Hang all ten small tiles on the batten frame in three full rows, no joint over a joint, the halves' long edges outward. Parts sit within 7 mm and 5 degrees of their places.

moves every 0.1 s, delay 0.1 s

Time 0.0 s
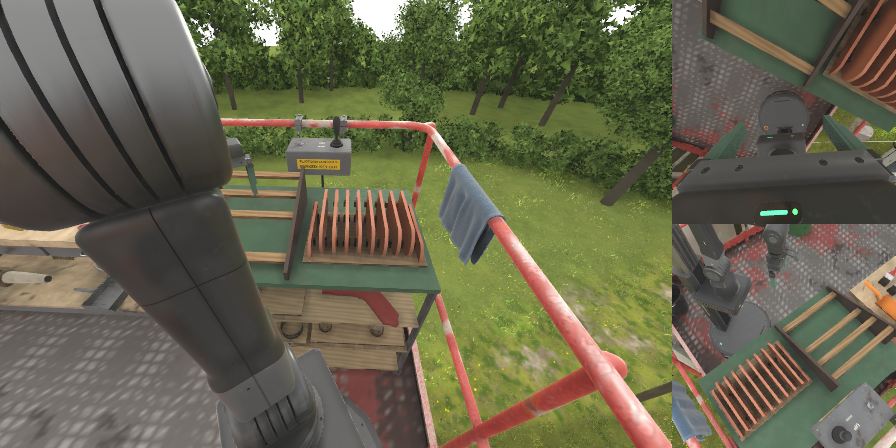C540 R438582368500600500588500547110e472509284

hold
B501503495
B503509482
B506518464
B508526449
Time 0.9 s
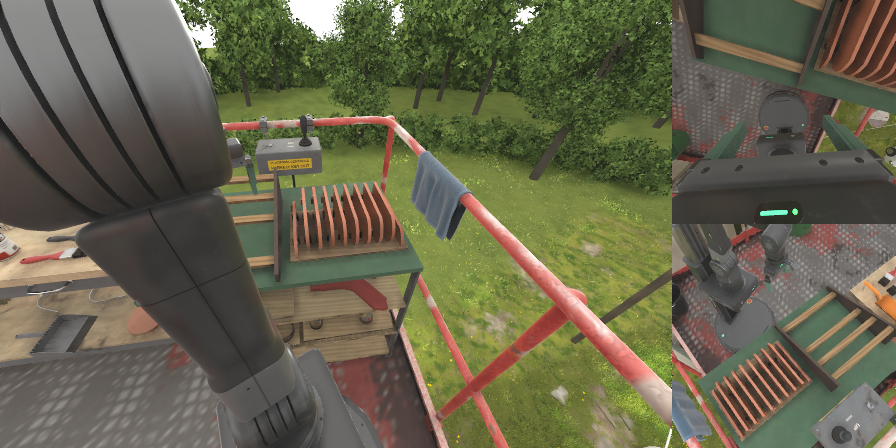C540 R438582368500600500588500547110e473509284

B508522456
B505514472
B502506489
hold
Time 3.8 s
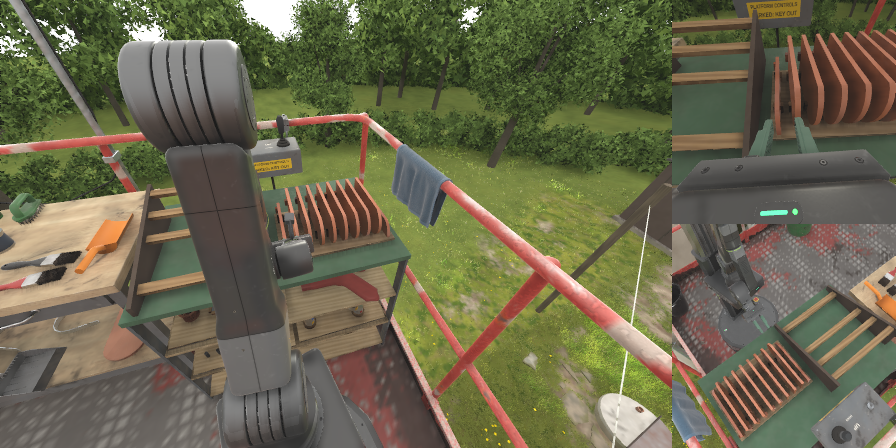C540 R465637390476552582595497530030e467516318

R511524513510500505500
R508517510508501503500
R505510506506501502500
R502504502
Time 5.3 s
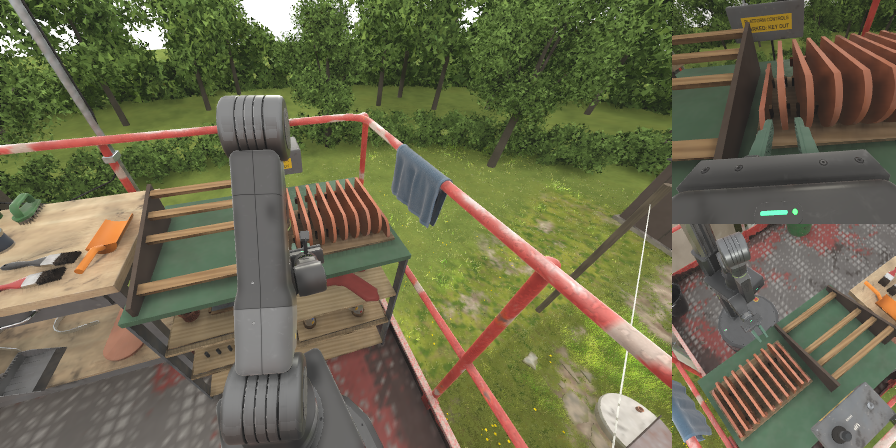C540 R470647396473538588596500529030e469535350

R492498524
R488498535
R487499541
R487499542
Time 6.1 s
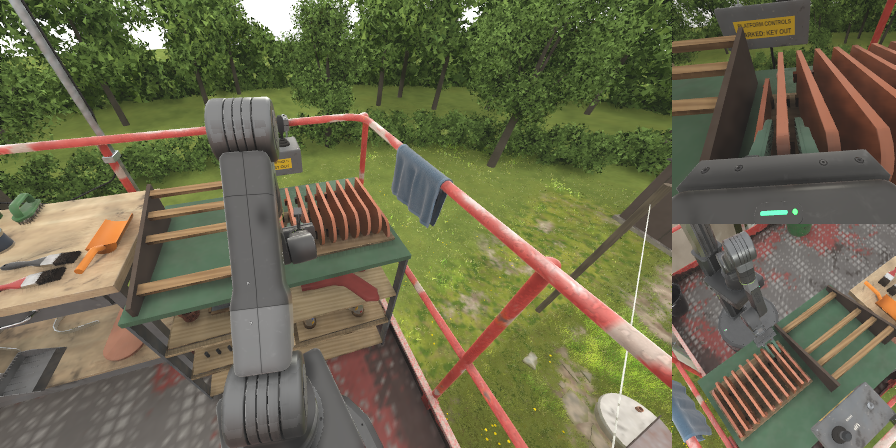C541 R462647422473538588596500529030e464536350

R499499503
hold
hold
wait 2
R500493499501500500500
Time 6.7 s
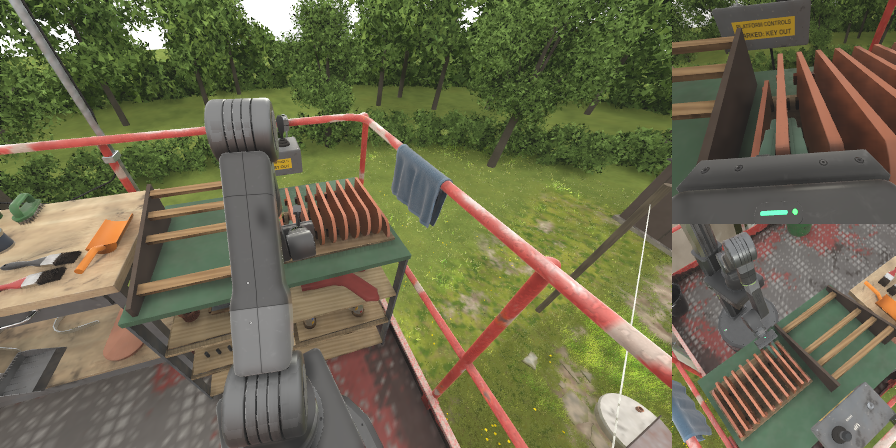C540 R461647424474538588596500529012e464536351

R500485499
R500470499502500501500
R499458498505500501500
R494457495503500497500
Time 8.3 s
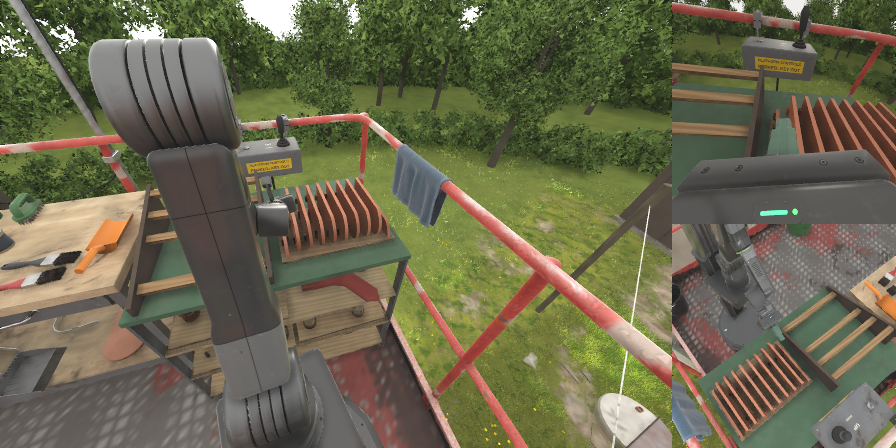C540 R452617417479536591594481529000e463516316

R522531463498500505500
R524536465498500504500
R525539469498501504500
R524540473499501505500
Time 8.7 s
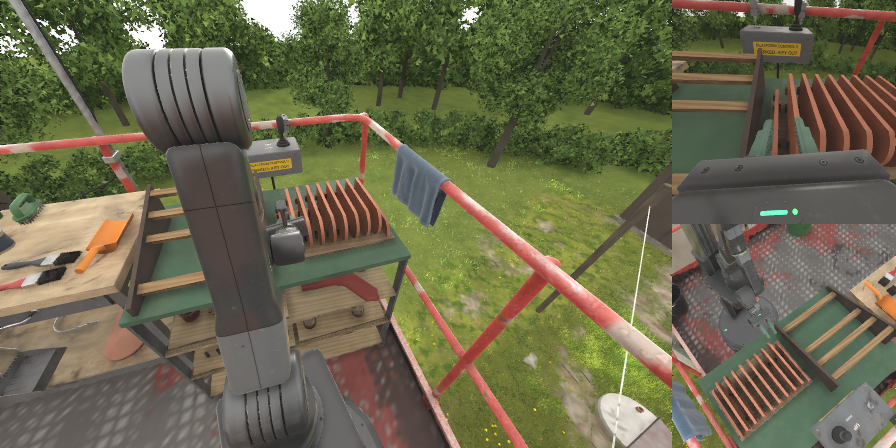C540 R461629402477537590595488529030e464519324

R520537481499500506500
R515531491498500506500
R507518500498500504500
R501507504499500503500
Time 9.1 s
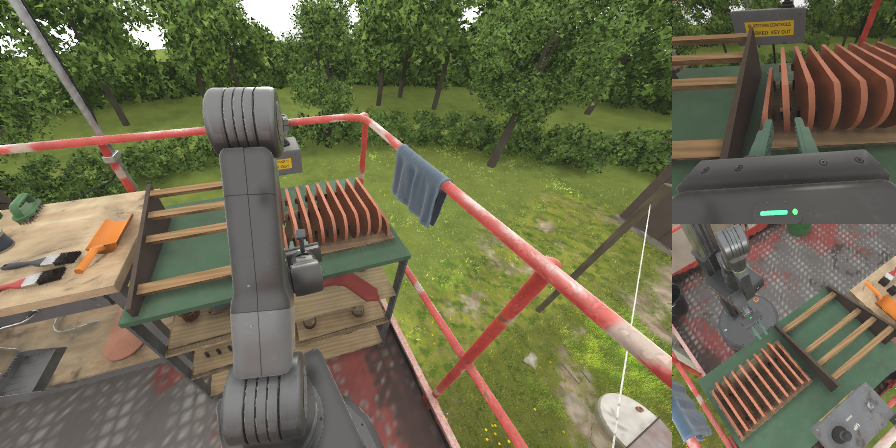C541 R470645394474538589596497529030e468532347

R499501503
hold
hold
hold
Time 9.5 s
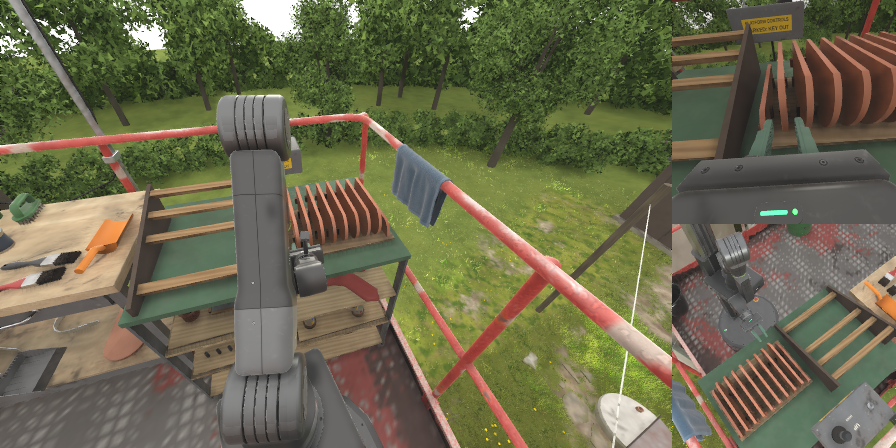C540 R470647395473538589596500529030e470534350

R496500510
R492500523
R489499534
R488499540
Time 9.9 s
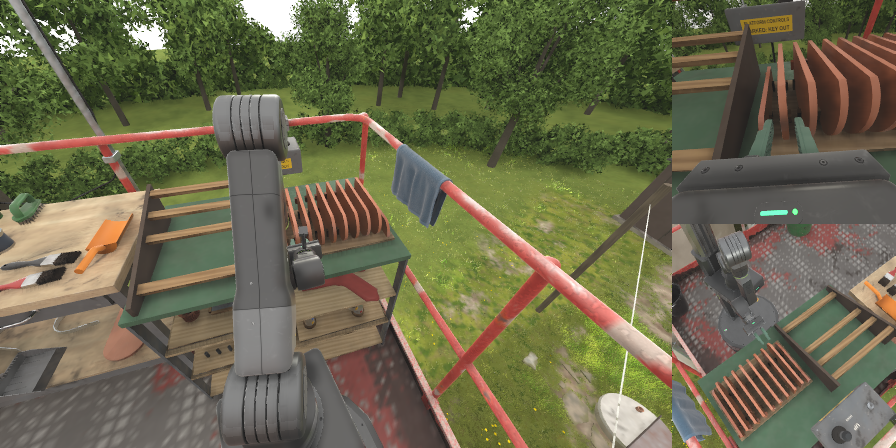C540 R468647402473538589596500529030e468534349

R487499542
R488499538
R491499529
R494499519500500500470
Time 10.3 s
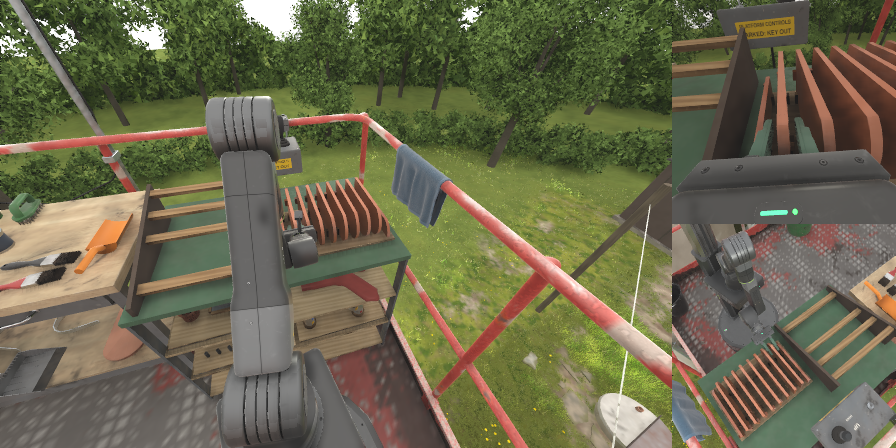C541 R463647420473538589596500529030e465535350

R497499509
R499499502
R500499500
hold
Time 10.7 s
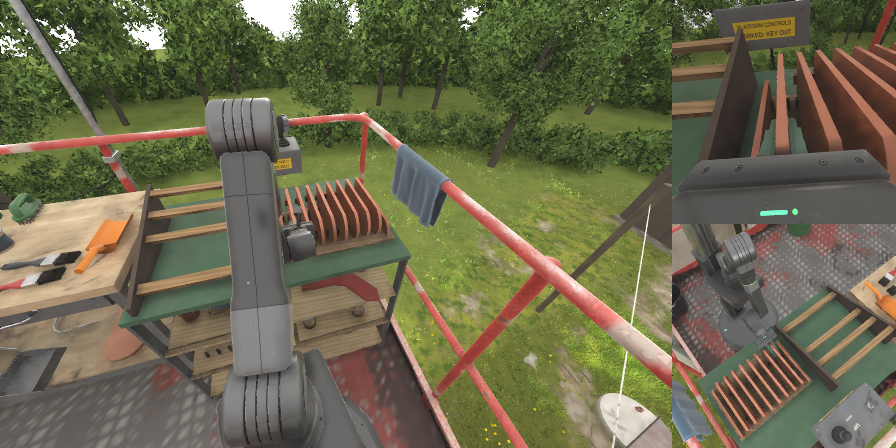C540 R462647424473538589596500529012e464536351

R500499499500500500500
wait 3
R499493499
R499485499501500500500
R500471499502500501500
R499458499504500501500
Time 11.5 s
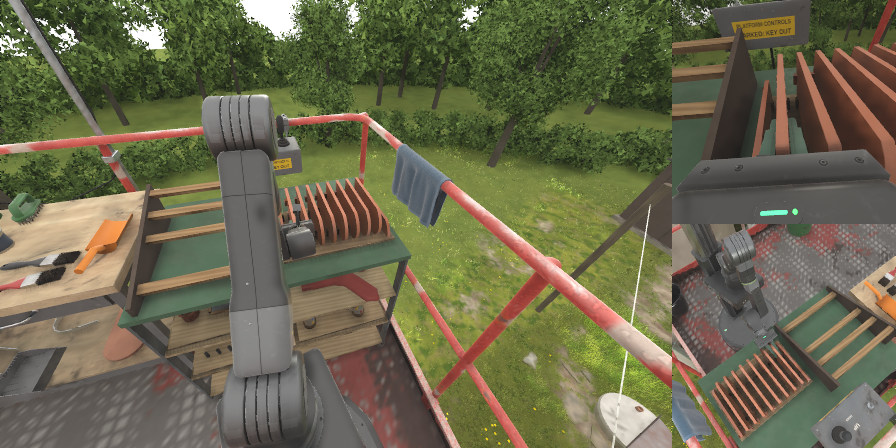C541 R462645423474540588596500529012e464534348

R495451496506500497500
R488451493506500493500
R479453489507499489500
R471455486507499486500
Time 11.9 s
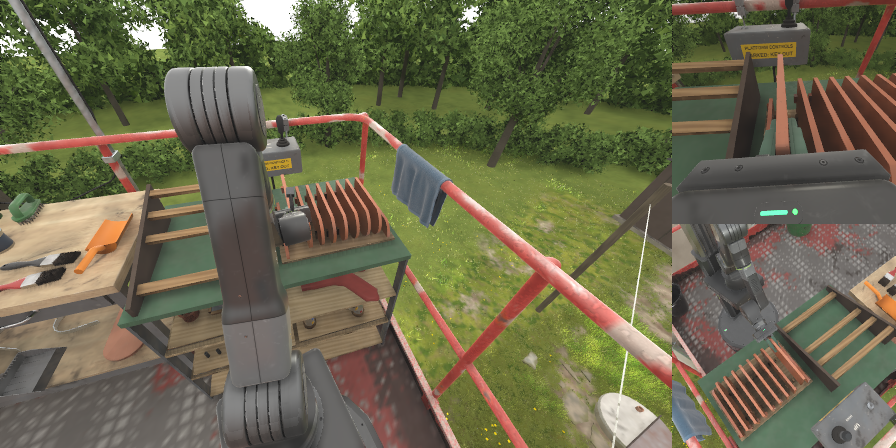C541 R460627422476539589596494528012e464522330

R466461482507499486500
R462466481507498487500
R459474479506498486500
R456481478506499484500
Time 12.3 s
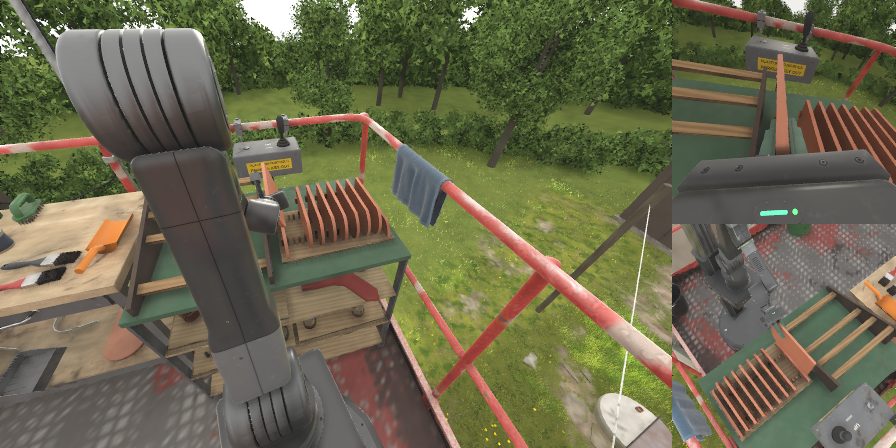C540 R446611415483537591592472528012e462513308

R454488476506499483500
R453494476507498483500
R453496476507498483500
R453497476507499482500
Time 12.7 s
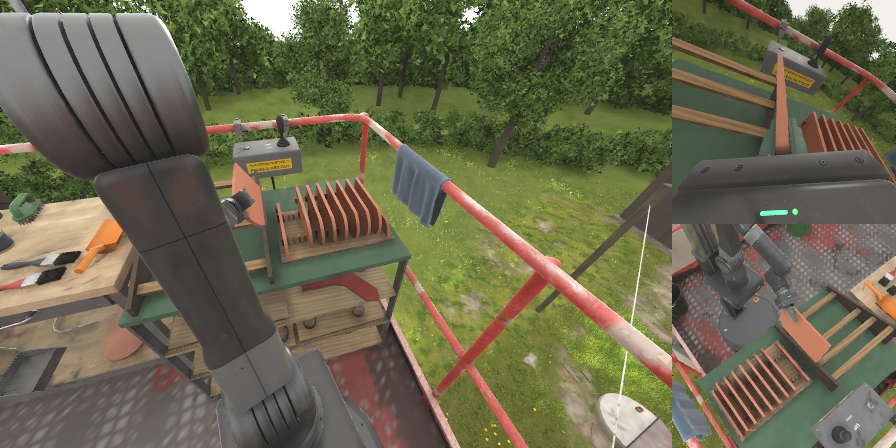C540 R426607406491535593582449527012e460512300

R453497476506499482500
R452497476506498482500
R453498476507498483500
R453500476507498483500
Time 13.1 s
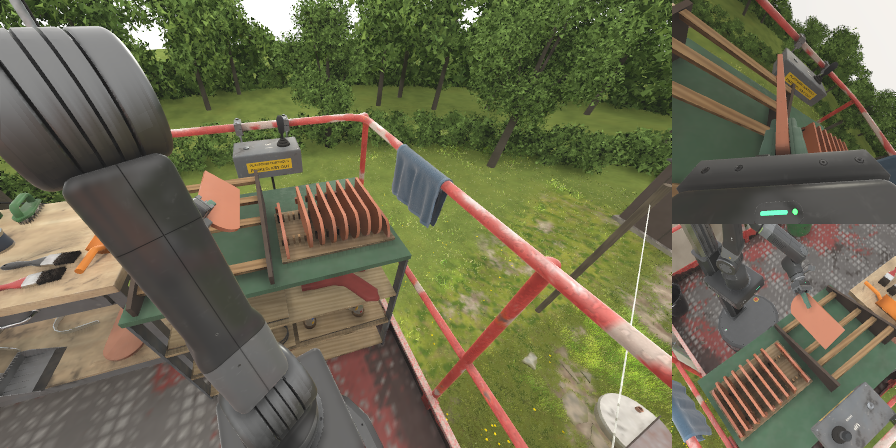C540 R405606395499530595564427524012e449514300

R454506477507499483500
R455512478507499483500
R457519478506498483500
R459523478506498484500
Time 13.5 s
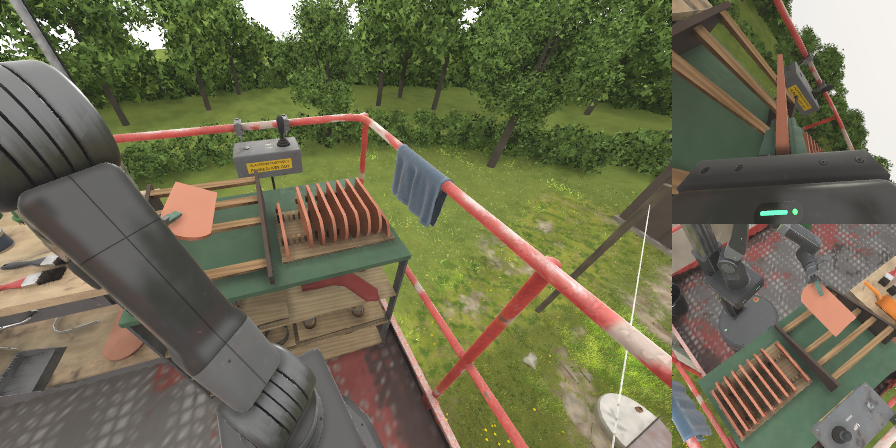C540 R385610385505523597543412519012e432520301

R460524479506499485500
R460524480506499485500
R462524481506499484500
R466524482506499484500
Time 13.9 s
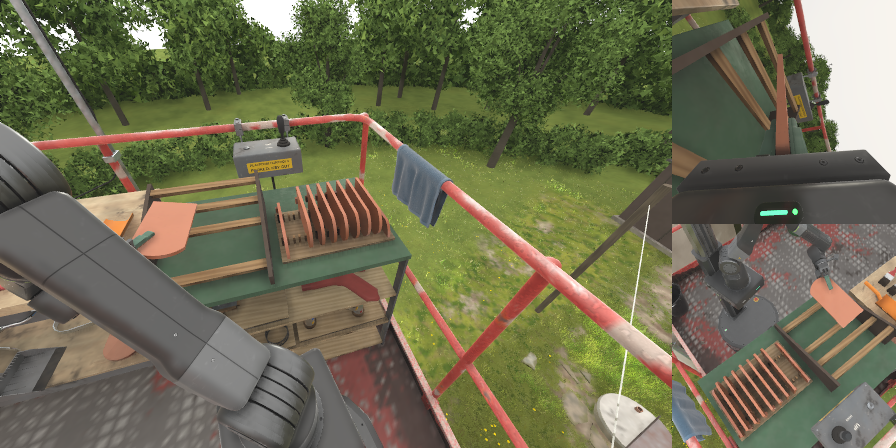C540 R367621376508516598521403514012e411532301

R474519486506499486500
R484512491505499489500
R493504496504499494500
hold
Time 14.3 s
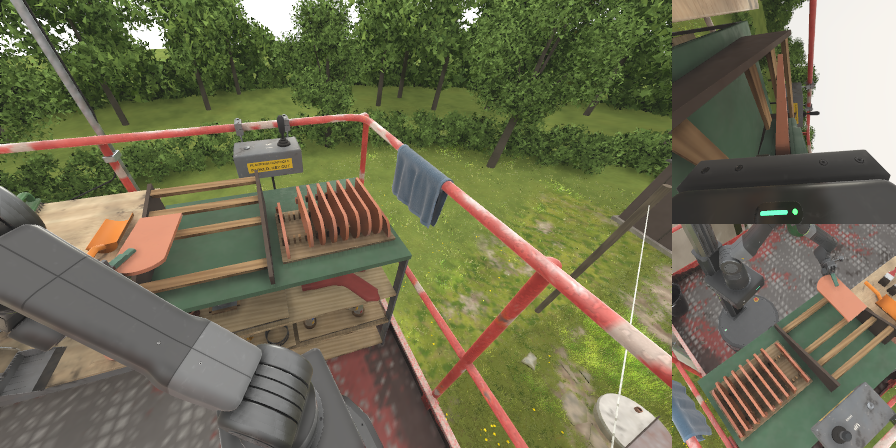C540 R355630370509508599500400508012e397544299

hold
hold
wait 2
R502496500503500499500
R503496500
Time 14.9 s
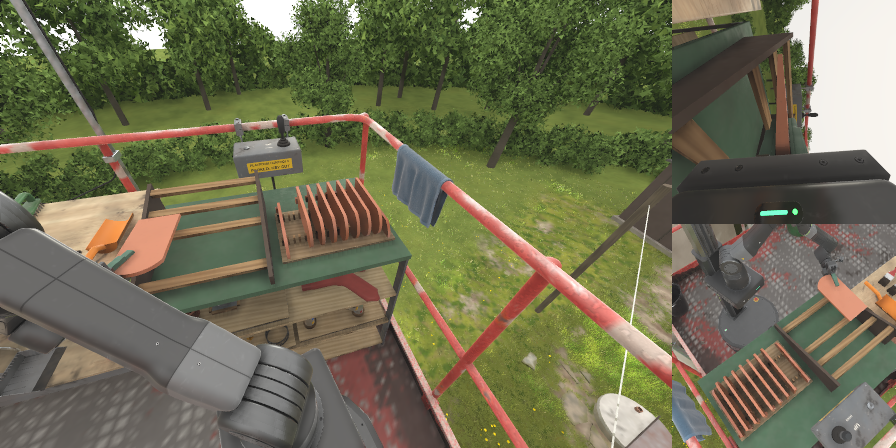C540 R354631370509508599499400508012e396545299

hold
hold
hold
R502501500502501500500
R503505501
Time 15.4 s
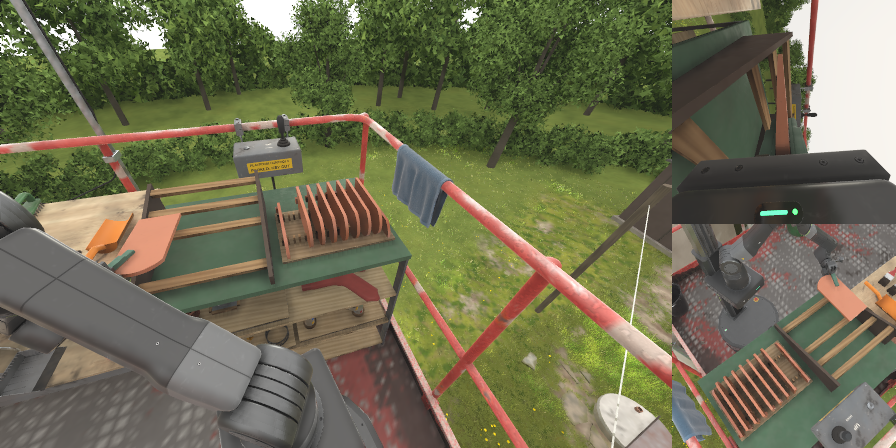C540 R354631370509507599498400507012e396545299

R502509503
R500511503
R500511503
R500510502
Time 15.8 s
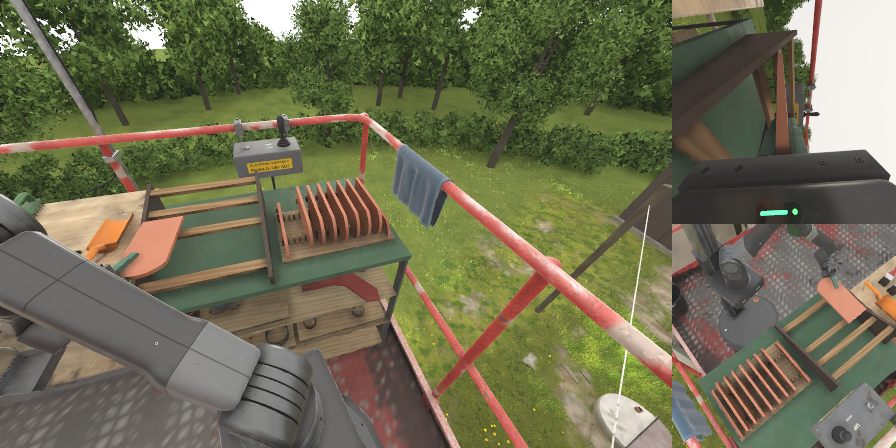C540 R354635371510508599498400508012e394548300

R500507502
R500506502
R499504501
R498502500
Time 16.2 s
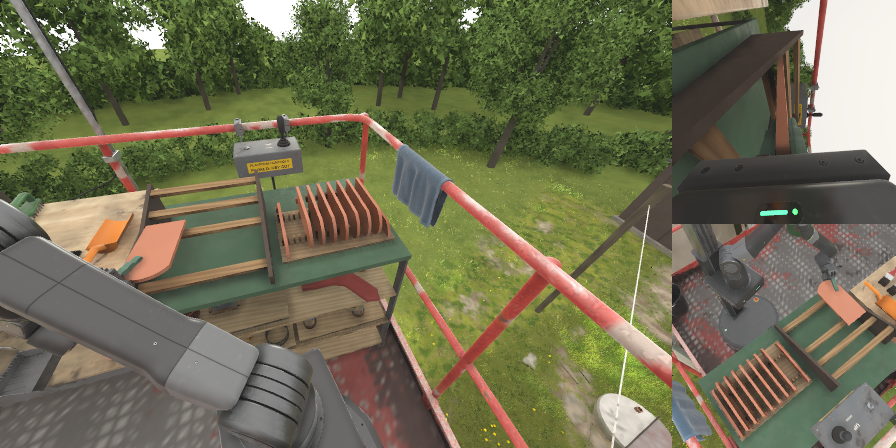C540 R354640372510508599498400508012e391552301

R500501499
R501503498500500500540
R501502498500500500540
R501499498501499500540
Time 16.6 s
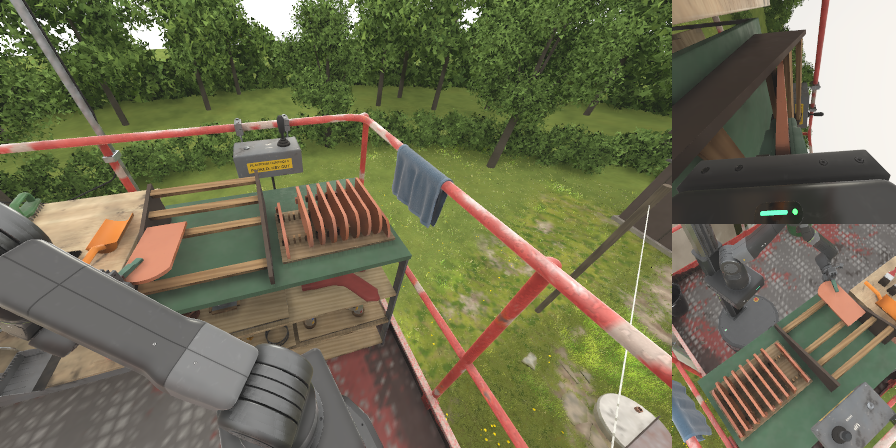C540 R353642372511508599498400509012e390554302

R501498499501499500540
R501498499501499500540
R501499499501500500540
R501499498500500500540
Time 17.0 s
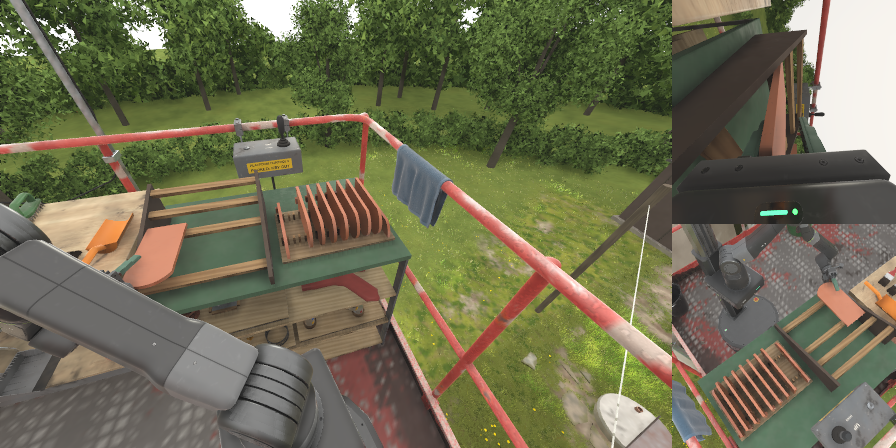C540 R353643372510508599498400508052e390554302

R501498499500500500540
R502498499500500500540
R502499499499500500540
R501499499499500500538
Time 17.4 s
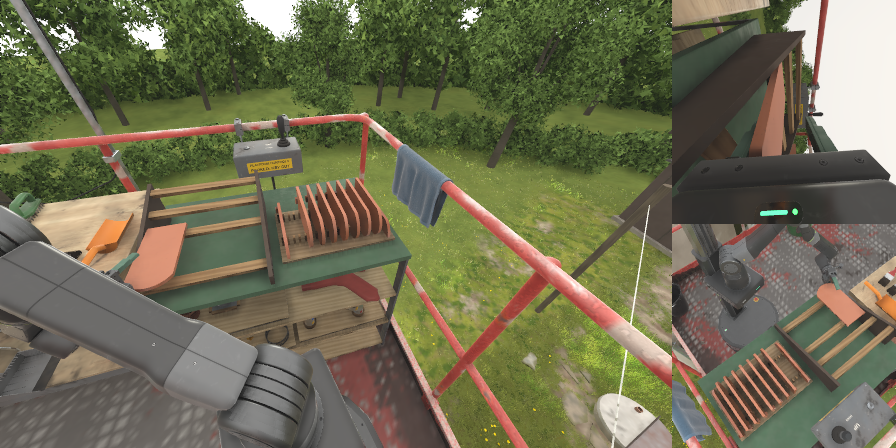C540 R353642372510507599498400507072e389554302

hold
hold
hold
hold
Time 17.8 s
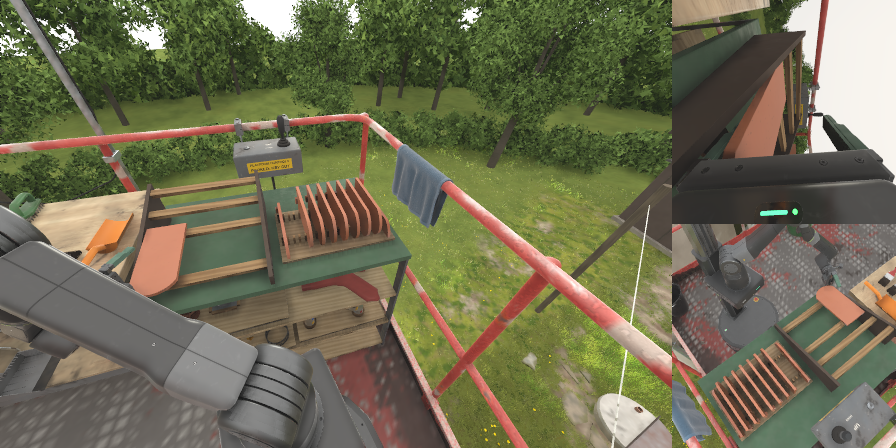C540 R353643372510507599498400507110e389554302

R503501488
R504503475
R505505466
R506508464
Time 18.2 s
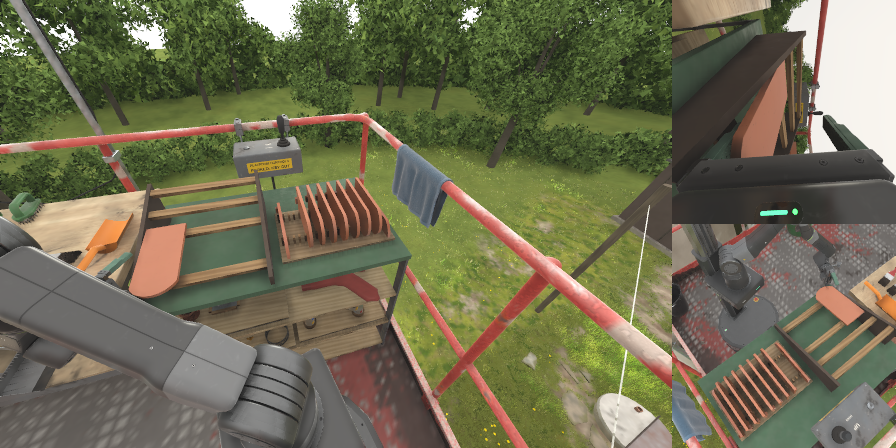C540 R354644365510507599498400507110e389555299

R505512467
R504516470
R506513468
R511507469
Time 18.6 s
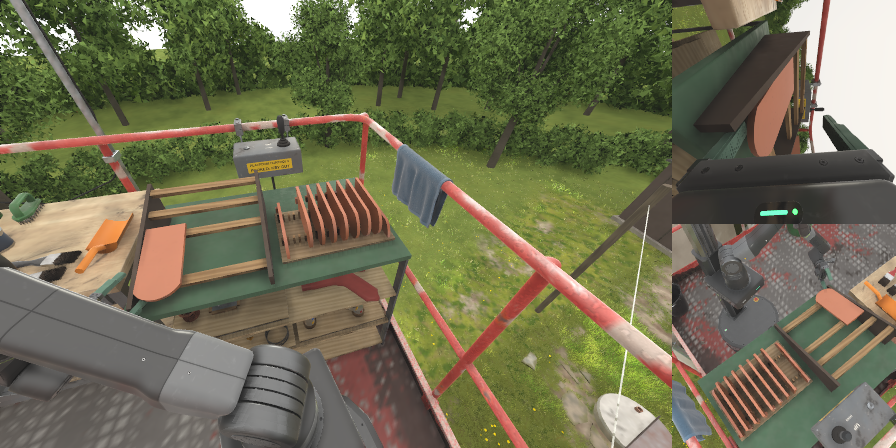C540 R355650352510507599498400507110e385557291

R519501481498500503500
R527497498498501507460
R534494508497501511460
R538495511496501514460
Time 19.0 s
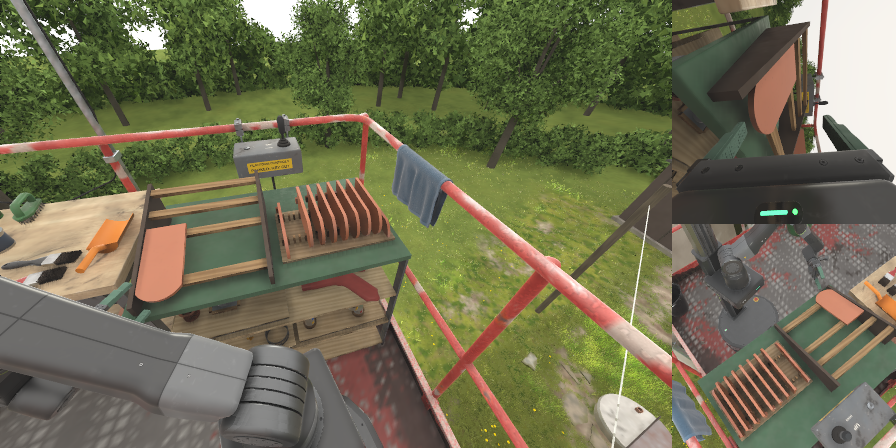C540 R364650346510510599505401509110e386555287

R542494512496501516500
R545495514496501516460
R548495516496501516460
R550495517496501516460
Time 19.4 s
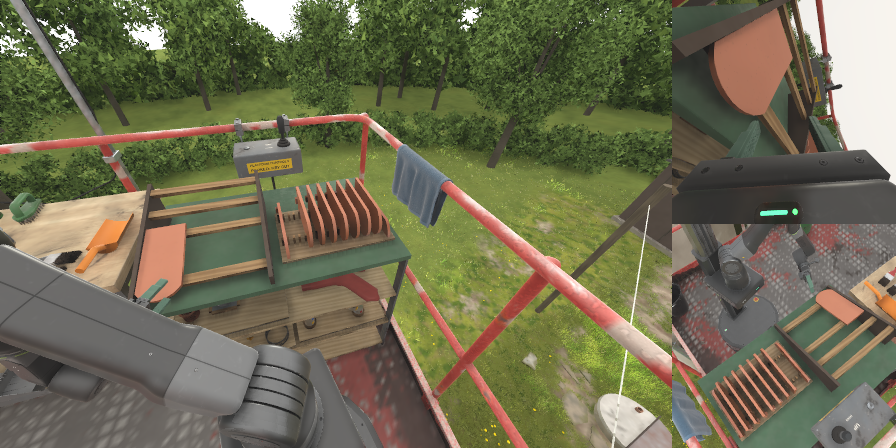C540 R382648352507518598528405515070e394545291

R550496518496501516500
R550496519496501515500
R551496520496501515500
R551497520496501515500
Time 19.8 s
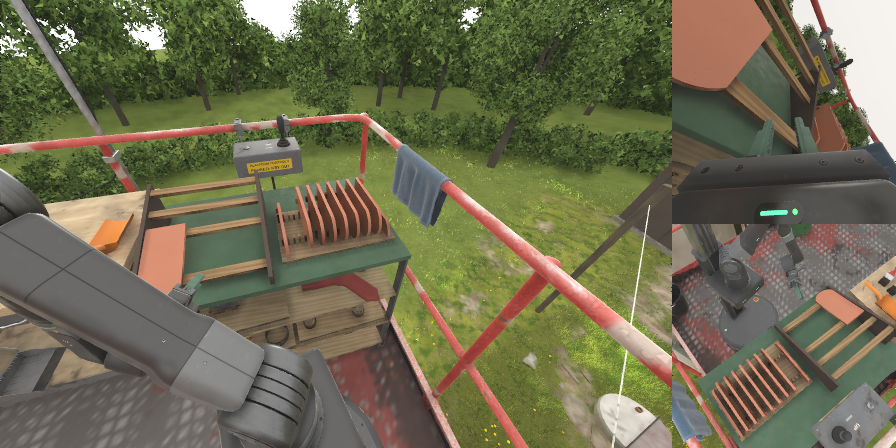C540 R404646360503525597550416520030e403538299

R550497520496501515500
R549497520497501514500
R549498521497501514500
R549498522497501514500
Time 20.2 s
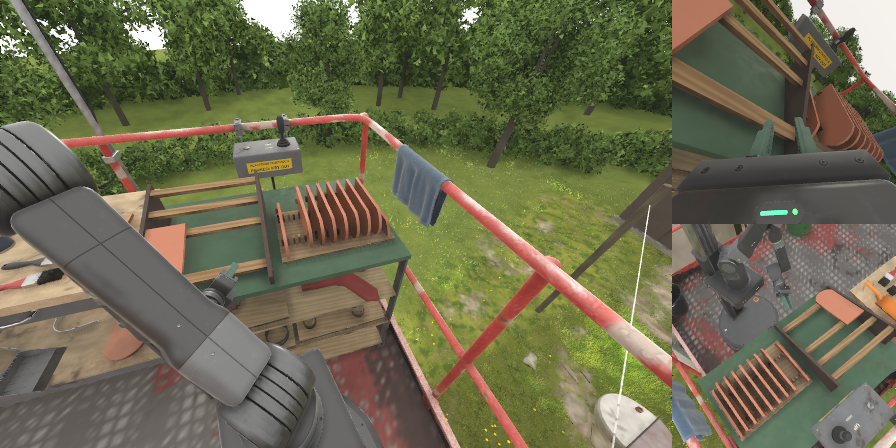C540 R425645369498531595567430524030e412534310

R550498522496501515500
R549499522496501515500
R548499523497501515500
R547500523497501516500
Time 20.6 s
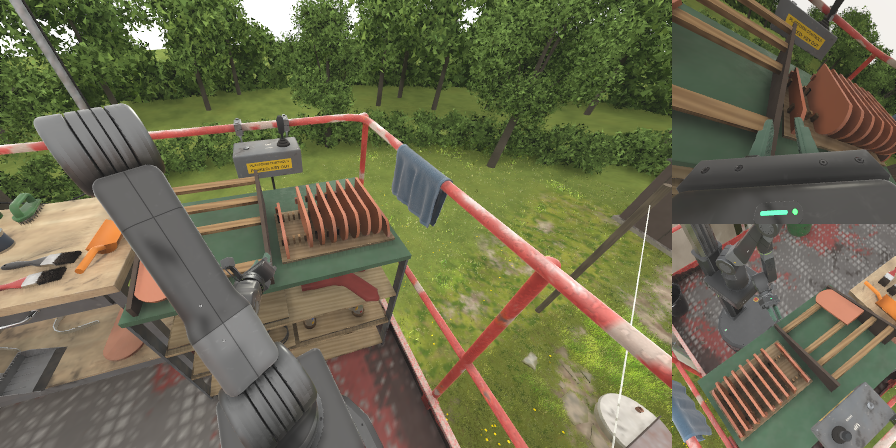C540 R446645379491536593581448527030e425534328

R546500523496501516500
R545500523496501516500
R542500522497501516500
R539501521497500516500
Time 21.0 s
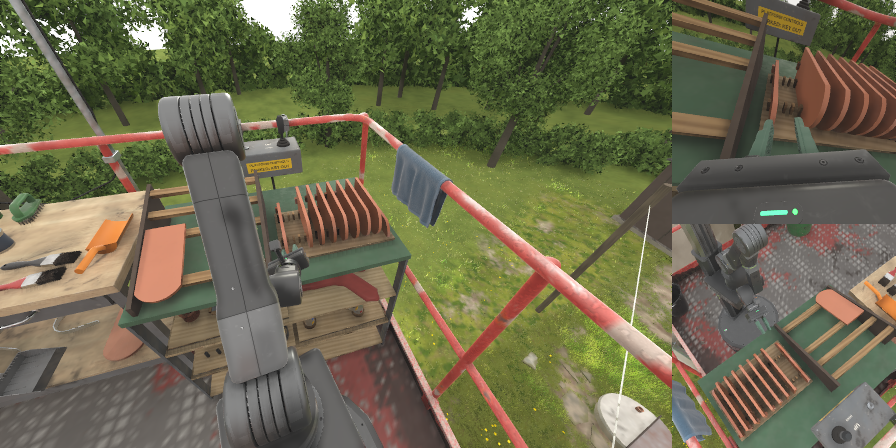C540 R465645389484538591591471528030e451533344

R533502520496500516500
R528502517496501515500
R519501512497501512500
R511500507498500509500
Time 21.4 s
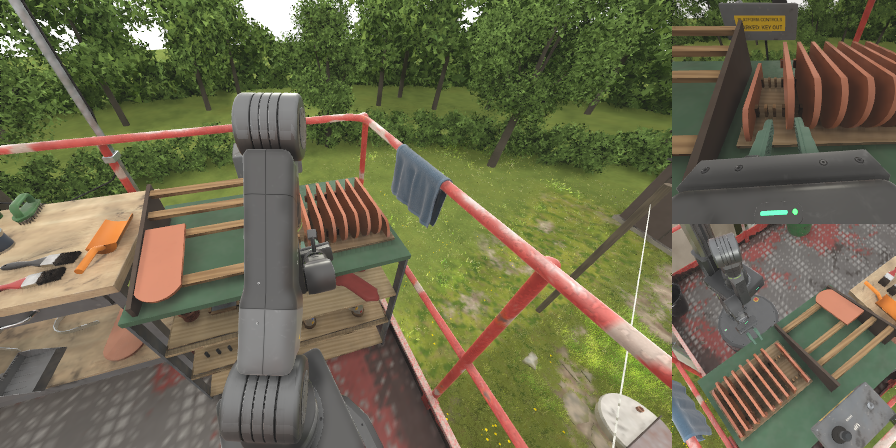C540 R479646398476538589596494528030e476533348

R504499503
hold
hold
hold
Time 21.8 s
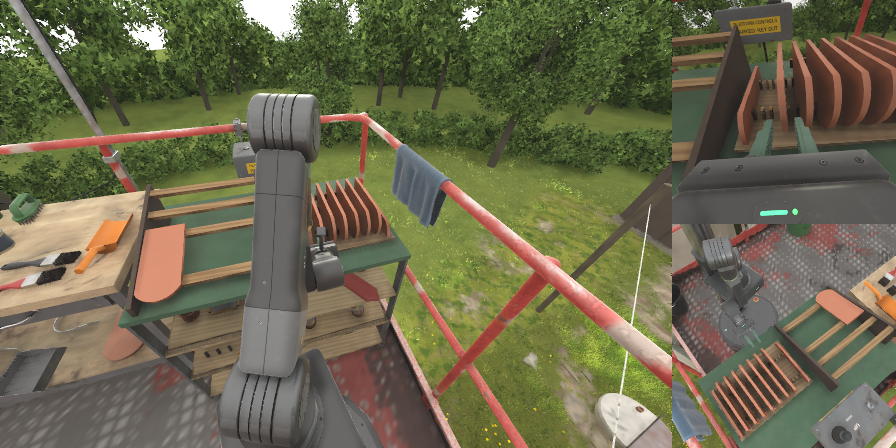C540 R481646399473538589596500529030e482534349

R499500499
R498500499
R498500499
hold
hold
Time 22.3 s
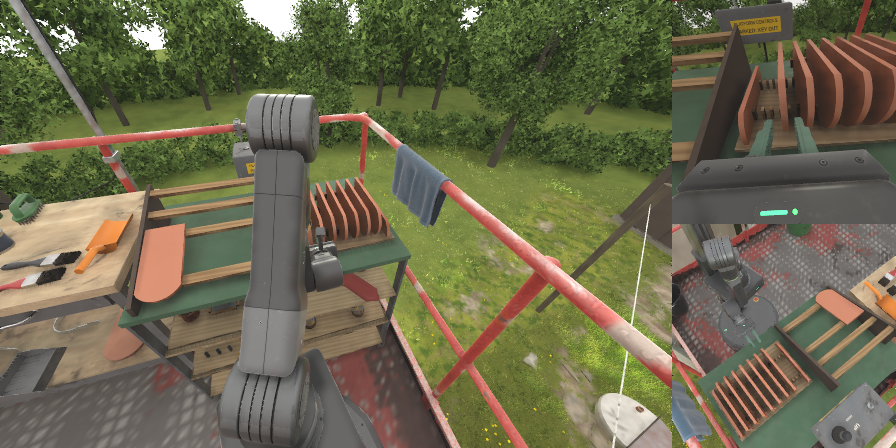C540 R480647399474538589596500529030e481534349

R496499511
R492500525
R488500536
R487499541
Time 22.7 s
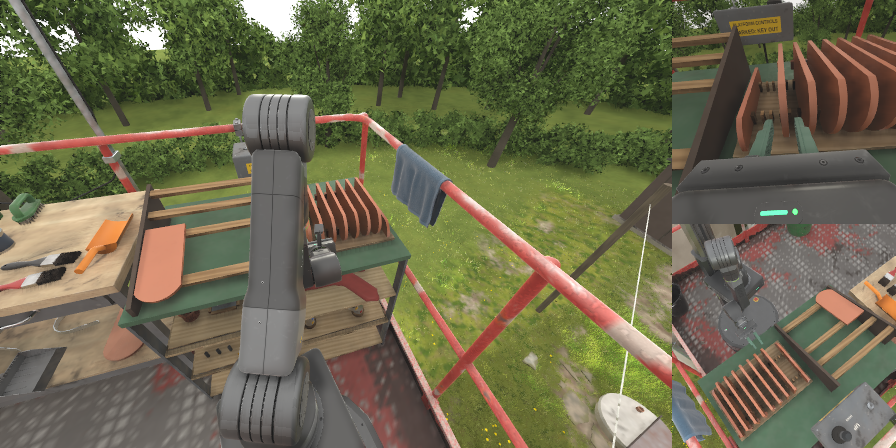C540 R479647404473538589596500529030e479534349

R487499541
R488499538
R491499529
R494499519500500500470
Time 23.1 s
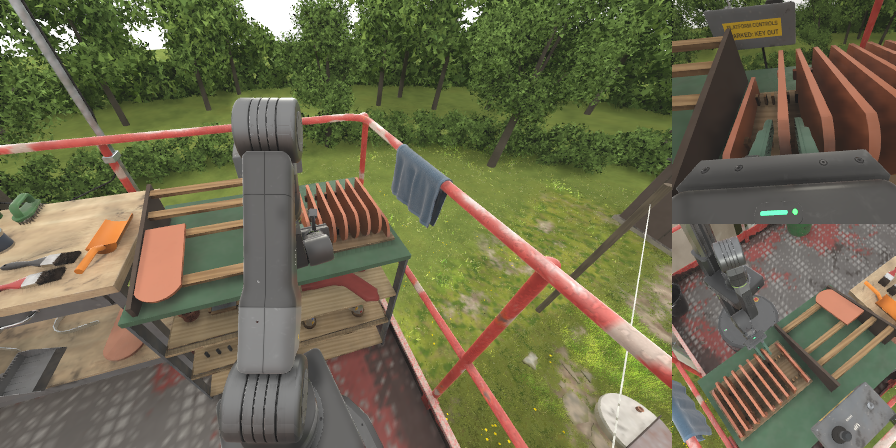C541 R473647422473538589596500529030e474536351

R497499509
R498498503
hold
hold
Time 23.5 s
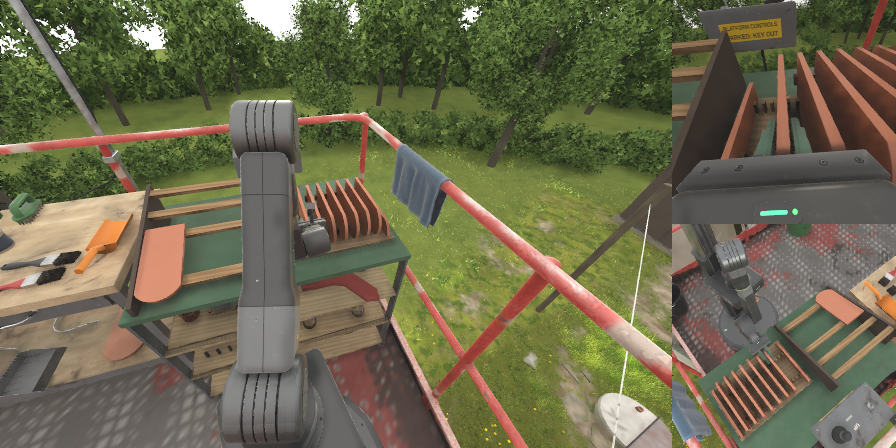C541 R472647428473538589596500529012e472537352

hold
hold
R499493498
R499484498501500501500
R500470498
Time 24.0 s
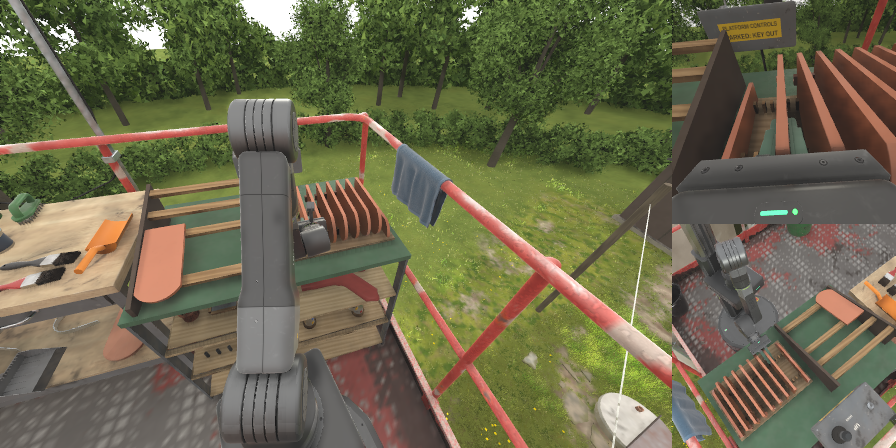C541 R472646428474540588596500529012e472536351

R499458499504500501500
R499450499505500497500
R498451498506499492500
R493456495507499488500
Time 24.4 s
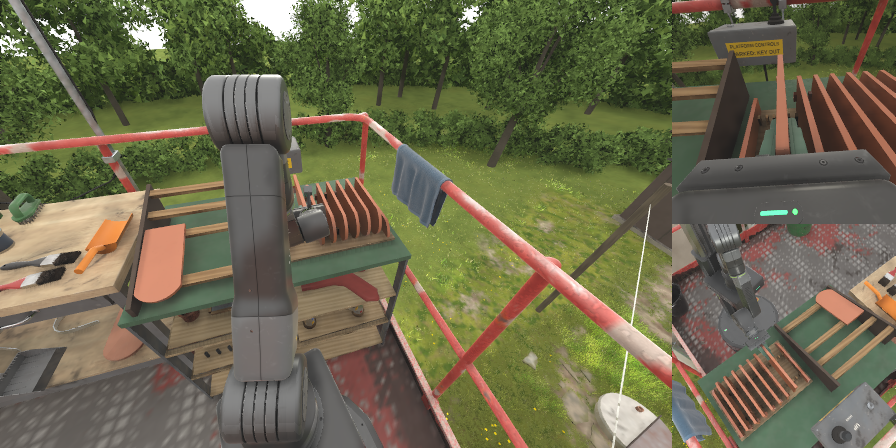C541 R472629427475539589596495529012e472526338

R486464491507499484500
R474476486507499483500
R465487480507499483500
R459494477507499482500
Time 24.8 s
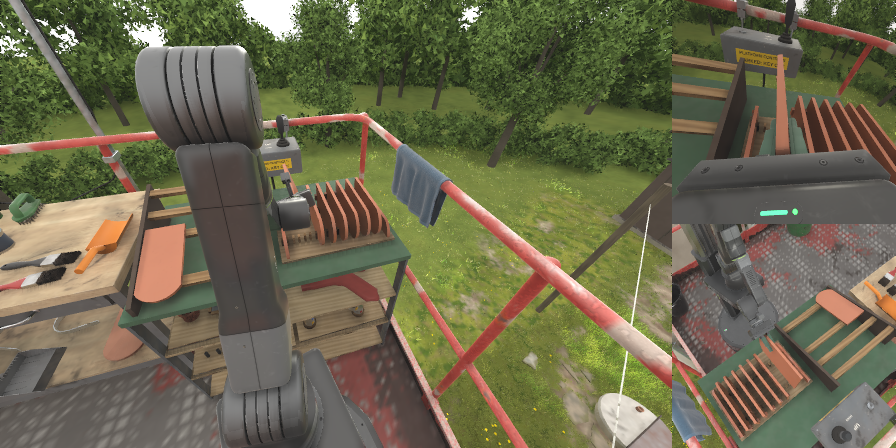C541 R464617423484538591591471528012e467517321

R456496475507498482500
R455497475506498482500
R456496475506498482500
R456496475507498481500
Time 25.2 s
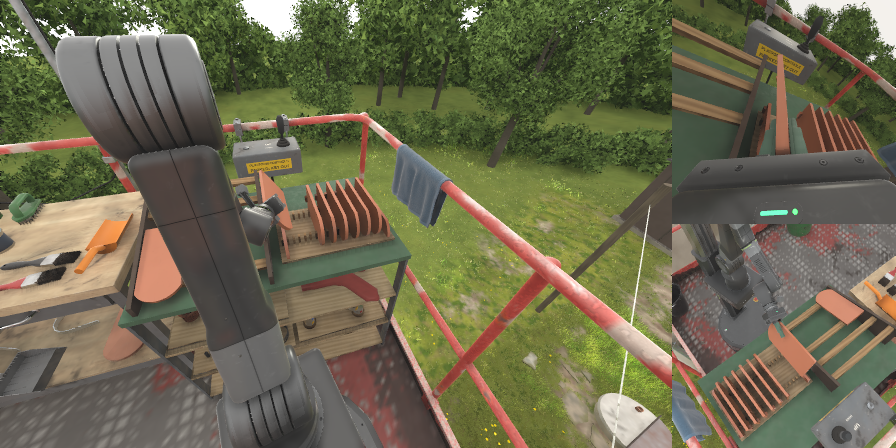C541 R445617413493535593579445526012e459515312

R456497475507499481500
R456496475507499482500
R456496475507498482500
R456496476507498481500
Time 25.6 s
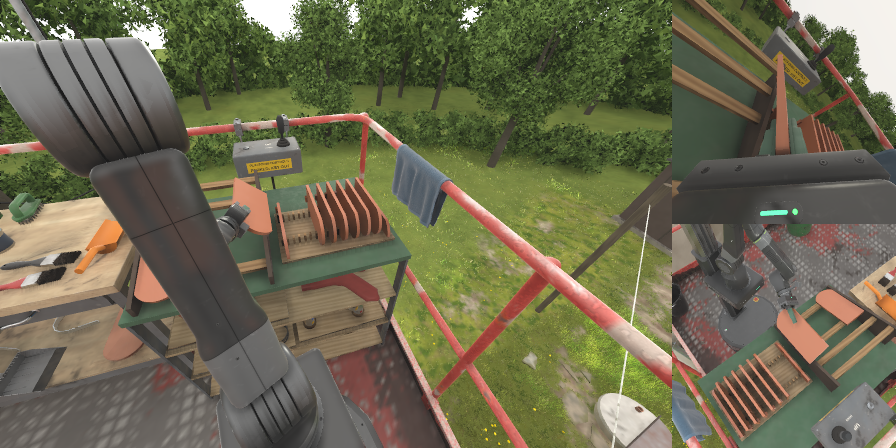C540 R426616402501529596561424523012e451515308

R456498476506498481500
R456504476507498481500
R456510476507499482500
R457518477507499482500
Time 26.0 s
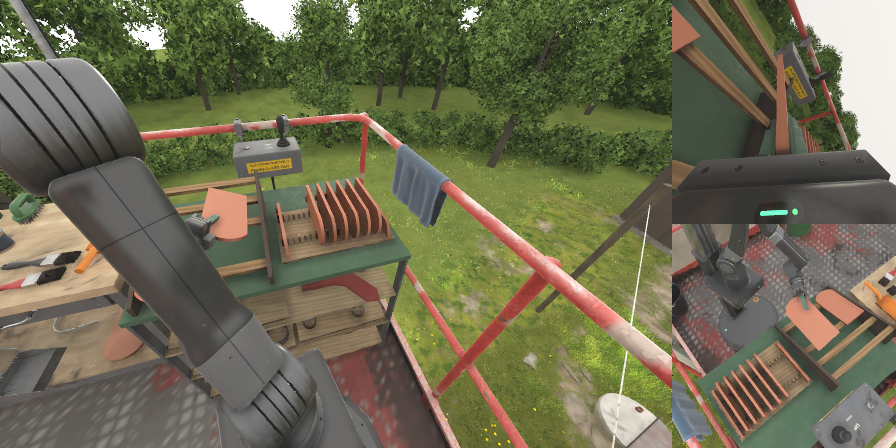C540 R407618392507522597537409518012e437519307

R460523478507498482500
R464526479506498482500
R468524482506499483500
R478518487506499486500
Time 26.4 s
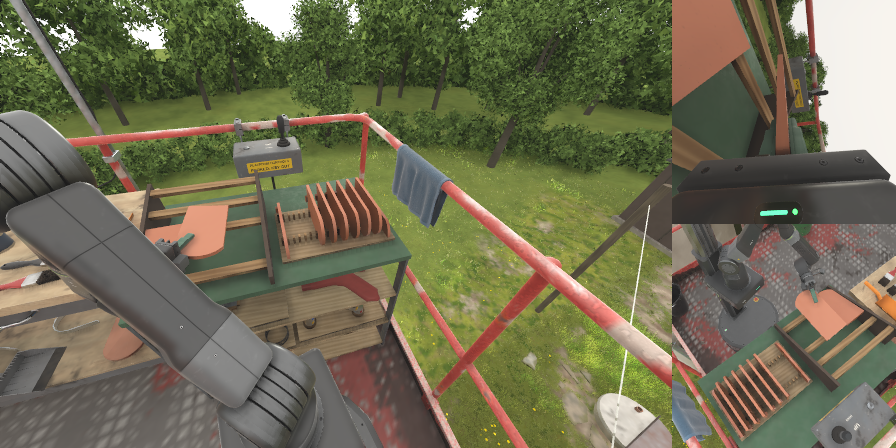C540 R390629382510513599511401512012e416531308

R487510492505499490500
R496503496503499495500
R500499499
hold
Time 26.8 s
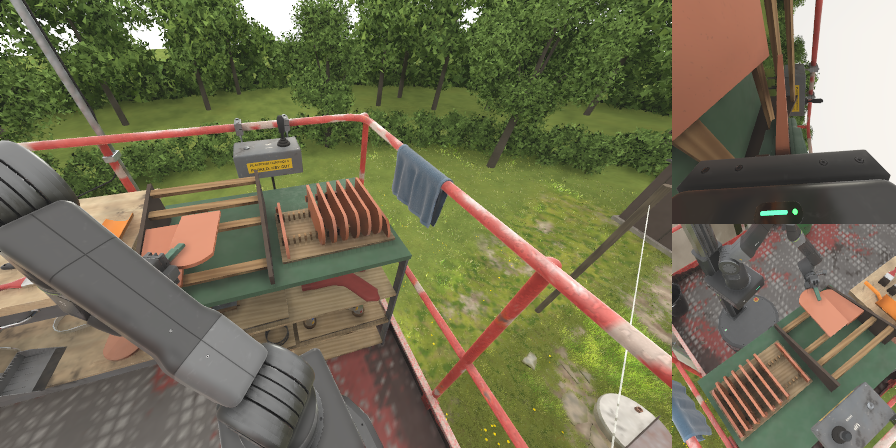C540 R385634379510509599498400509012e406538307

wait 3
R502497500
R503496500
hold
R502497500
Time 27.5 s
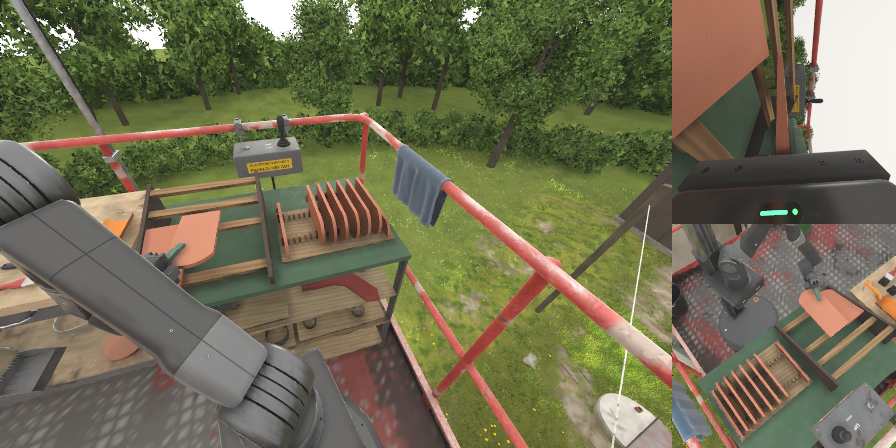C540 R385633379510509599499400509012e406538307

hold
hold
R502501501502500499500
R502505502
R501509503
